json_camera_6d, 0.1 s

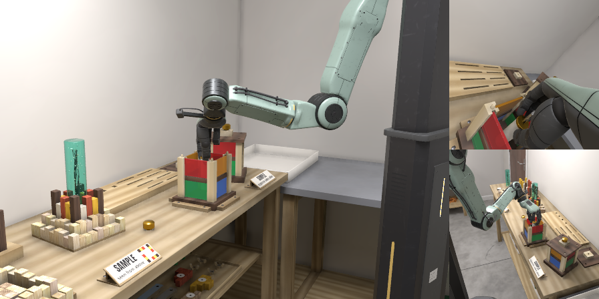R -62 20 1502, -2 93 35, -9 -36 93, 25, tips 19 31 149, 31 74 150, 8 75 150, -13 52 67. Base. Camera 467, 1 -98 -21
{"arm": {"position": [-0.062, 0.020, 1.502], "rotation": [-0.995, 0.011, -0.094, -0.092, -0.356, 0.930], "gripper": 0.025, "thumb": [0.019, 0.031, 0.149], "index": [0.031, 0.074, 0.150], "middle": [0.008, 0.075, 0.150], "ring": [-0.013, 0.052, 0.067]}, "base": [0.000, 0.000, 0.000]}

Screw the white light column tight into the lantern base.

{"arm": {"position": [-0.062, 0.020, 1.502], "rotation": [-0.966, 0.046, -0.253, -0.253, -0.351, 0.901], "gripper": 0.029, "thumb": [0.019, 0.028, 0.149], "index": [0.031, 0.077, 0.150], "middle": [0.008, 0.078, 0.150], "ring": [-0.013, 0.052, 0.067]}, "base": [0.000, 0.000, 0.000]}
